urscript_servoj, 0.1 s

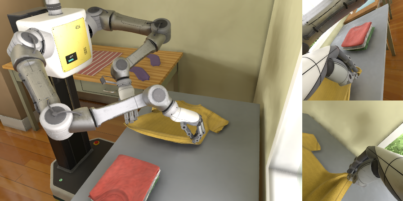R joints 51 39 -53 90 31 -58 47, 785 -152 100, 16 4 -99, 96 24 16, 0, tips 18 46 133, 25 59 135, 6 58 135, -11 54 131. L joints 81 25 -97 119 30 -62 85, 490 -151 100, 3 -2 -100, -70 71 -4, 0, tips 18 -48 132, 25 -61 135, 7 -60 134, -11 -56 132. Torso joints 702. Base. Camera 964 -834 700, -39 76 -53, 90 43 -5
servoj([0.8899, 0.6726, -0.9163, 1.5743, 0.5404, -1.0177, 0.8151]) # right
rq_move(255) # right
set_thumb([0.018, 0.046, 0.133]) # right
set_index([0.025, 0.059, 0.135]) # right
set_middle([0.006, 0.058, 0.135]) # right
set_ring([-0.011, 0.054, 0.131]) # right
servoj([1.4210, 0.4363, -1.6892, 2.0776, 0.5256, -1.0843, 1.4841]) # left
rq_move(255) # left
set_thumb([0.018, -0.048, 0.132]) # left
set_index([0.025, -0.061, 0.135]) # left
set_middle([0.007, -0.060, 0.134]) # left
set_ring([-0.011, -0.056, 0.132]) # left
set_torso([0.702])
set_base([0.000, 0.000, 0.0000])

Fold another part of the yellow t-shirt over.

servoj([0.8887, 0.6723, -0.9175, 1.5730, 0.5372, -1.0197, 0.8166]) # right
set_thumb([0.019, 0.056, 0.129]) # right
set_index([0.023, 0.051, 0.132]) # right
set_middle([0.006, 0.056, 0.133]) # right
servoj([1.4179, 0.4334, -1.6900, 2.0751, 0.5195, -1.0844, 1.4840]) # left
set_thumb([0.018, -0.056, 0.130]) # left
set_index([0.023, -0.054, 0.133]) # left
set_middle([0.006, -0.058, 0.133]) # left
set_base([0.000, 0.000, -0.0001])
